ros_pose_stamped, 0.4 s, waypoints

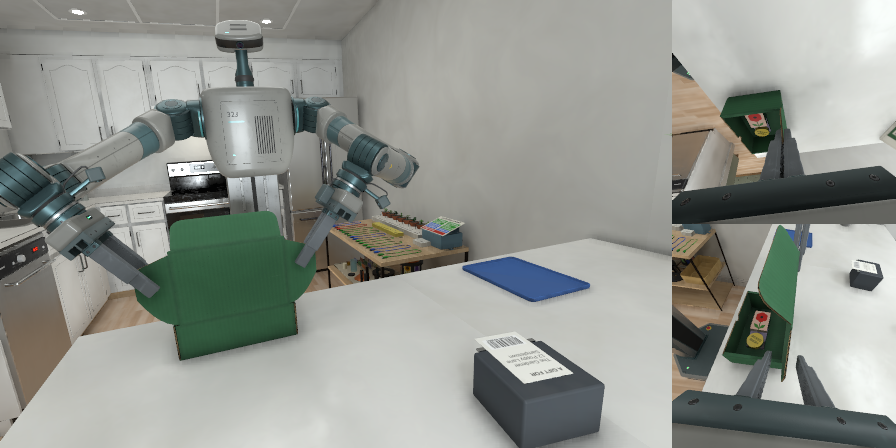R 688 -265 1099, -2 62 -79, 100 1 -2, 45. L 688 18 1099, -1 -61 -79, 100 0 -1, 2. Base. Camera 1368 -119 1325, -93 30 -22, 32 95 -6
right_pose: {position: {x: 0.6881, y: -0.2653, z: 1.0992}, orientation: {x: -0.667, y: -0.669, z: -0.225, w: 0.237}}
right_gripper: {position: 0.0450}
left_pose: {position: {x: 0.6883, y: 0.0180, z: 1.0992}, orientation: {x: 0.666, y: 0.672, z: -0.233, w: 0.225}}
left_gripper: {position: 0.0021}
base: {forward: 0.0000, left: 0.0000, turn_left: 0.000}

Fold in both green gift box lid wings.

right_pose: {position: {x: 0.6882, y: -0.2648, z: 1.1003}, orientation: {x: -0.667, y: -0.669, z: -0.225, w: 0.237}}
right_gripper: {position: 0.0049}
left_pose: {position: {x: 0.6884, y: 0.0181, z: 1.0990}, orientation: {x: 0.666, y: 0.671, z: -0.236, w: 0.226}}
left_gripper: {position: 0.0000}
